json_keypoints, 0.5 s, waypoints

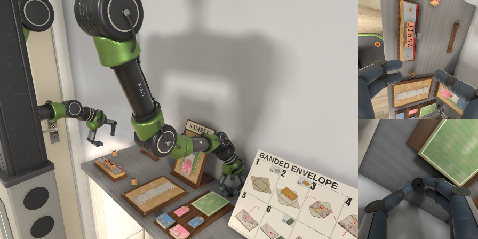R 569 -302 23, 0 0 -100, -58 82 0, 19, tips 0 -19 145, 12 17 146, -12 18 146. L 320 212 188, 36 -1 -93, 93 -11 36, 51, tips 0 34 131, 12 -33 133, -12 -33 133. Base. Camera -319 -789 727, 70 62 -36, 66 -75 0
{"right": {"points": [569.0, -302.8, 143.1, 580.3, -318.4, 23.0, 557.6, -286.3, 23.1], "thumb": [0.0, -18.7, 144.9], "index": [11.5, 17.4, 146.3], "middle": [-11.5, 17.9, 146.1]}, "left": {"points": [275.9, 213.9, 300.2, 352.2, 208.4, 201.3, 286.9, 216.0, 175.6], "thumb": [0.0, 34.5, 131.2], "index": [11.5, -33.3, 132.8], "middle": [-11.5, -33.1, 132.7]}, "base": [0.0, 0.0, 0.000]}

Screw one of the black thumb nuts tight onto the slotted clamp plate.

{"right": {"points": [568.7, -302.7, 137.5, 578.2, -315.4, 17.4, 559.5, -289.1, 17.5], "thumb": [0.0, -14.2, 145.8], "index": [11.5, 14.3, 147.3], "middle": [-11.5, 13.0, 147.0]}, "left": {"points": [275.4, 214.0, 300.2, 351.8, 208.5, 201.3, 286.7, 216.2, 175.6], "thumb": [0.0, 34.4, 131.3], "index": [11.5, -33.4, 132.9], "middle": [-11.5, -33.2, 132.8]}, "base": [0.1, 0.1, 0.000]}
